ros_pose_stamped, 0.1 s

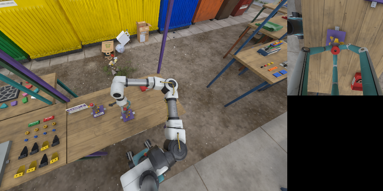R 487 -61 169, 0 0 -100, 88 -47 0, 23, tips 0 -17 199, 16 9 199, -16 9 199. Camera 117 -40 953, 45 -25 -86, -49 -87 0
pose: {position: {x: 0.4867, y: -0.0608, z: 0.1690}, orientation: {x: -0.858, y: -0.514, z: 0.001, w: 0.002}}
gripper: {position: 0.0231}
thumb: {thumb_x: 0.0000, thumb_y: -0.0170, thumb_z: 0.1989}
index: {index_x: 0.0163, index_y: 0.0093, index_z: 0.1990}
middle: {middle_x: -0.0157, middle_y: 0.0091, middle_z: 0.1993}

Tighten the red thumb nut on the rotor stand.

pose: {position: {x: 0.4876, y: -0.0604, z: 0.1693}, orientation: {x: -0.977, y: -0.215, z: 0.000, w: 0.001}}
gripper: {position: 0.0085}
thumb: {thumb_x: 0.0000, thumb_y: -0.0025, thumb_z: 0.1944}
index: {index_x: -0.0017, index_y: 0.0000, index_z: 0.1925}
middle: {middle_x: 0.0017, middle_y: -0.0012, middle_z: 0.1928}
